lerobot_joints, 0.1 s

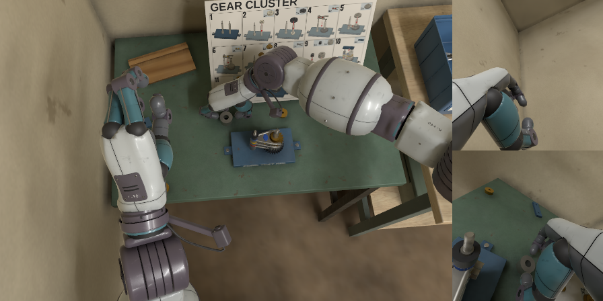R joints 74 17 -84 56 100 -49 -48, 795 44 871, -1 0 -100, 26 97 0, 26, tips 24 26 134, 25 90 135, 9 54 93. L joints 23 15 -2 135 1 -34 34, 643 194 1387, 95 -28 -15, -22 -23 -95, 14, tips 24 -34 133, 26 -83 135, 9 -54 93. Torso joints 568. Camera 369 153 1849, 32 -8 -95, -26 -97 -1
{"right_j1.pos": 74.1, "right_j2.pos": 17.3, "right_j3.pos": -84.3, "right_j4.pos": 56.1, "right_j5.pos": 100.0, "right_j6.pos": -49.2, "right_j7.pos": -48.0, "right_grip.pos": 22, "right_thumb_x.pos": 23.6, "right_thumb_y.pos": 26.0, "right_thumb_z.pos": 133.6, "right_index_x.pos": 24.6, "right_index_y.pos": 90.3, "right_index_z.pos": 135.3, "right_middle_x.pos": 8.5, "right_middle_y.pos": 54.5, "right_middle_z.pos": 93.0, "left_j1.pos": 23.1, "left_j2.pos": 14.9, "left_j3.pos": -1.8, "left_j4.pos": 135.2, "left_j5.pos": 0.5, "left_j6.pos": -33.8, "left_j7.pos": 34.4, "left_grip.pos": 12, "left_thumb_x.pos": 24.4, "left_thumb_y.pos": -34.1, "left_thumb_z.pos": 132.9, "left_index_x.pos": 25.6, "left_index_y.pos": -83.1, "left_index_z.pos": 134.7, "left_middle_x.pos": 8.6, "left_middle_y.pos": -54.3, "left_middle_z.pos": 92.8, "t1.pos": 568.5}

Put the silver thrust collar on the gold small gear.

{"right_j1.pos": 73.2, "right_j2.pos": 16.8, "right_j3.pos": -84.1, "right_j4.pos": 55.1, "right_j5.pos": 99.8, "right_j6.pos": -48.7, "right_j7.pos": -49.0, "right_grip.pos": 22, "right_thumb_x.pos": 23.6, "right_thumb_y.pos": 26.3, "right_thumb_z.pos": 133.6, "right_index_x.pos": 24.5, "right_index_y.pos": 89.9, "right_index_z.pos": 135.3, "right_middle_x.pos": 8.5, "right_middle_y.pos": 54.5, "right_middle_z.pos": 93.1, "left_j1.pos": 23.0, "left_j2.pos": 14.9, "left_j3.pos": -1.8, "left_j4.pos": 135.2, "left_j5.pos": 0.6, "left_j6.pos": -33.7, "left_j7.pos": 34.4, "left_grip.pos": 12, "left_thumb_x.pos": 24.3, "left_thumb_y.pos": -34.1, "left_thumb_z.pos": 132.9, "left_index_x.pos": 25.5, "left_index_y.pos": -82.3, "left_index_z.pos": 134.6, "left_middle_x.pos": 8.6, "left_middle_y.pos": -54.4, "left_middle_z.pos": 92.9, "t1.pos": 568.4}
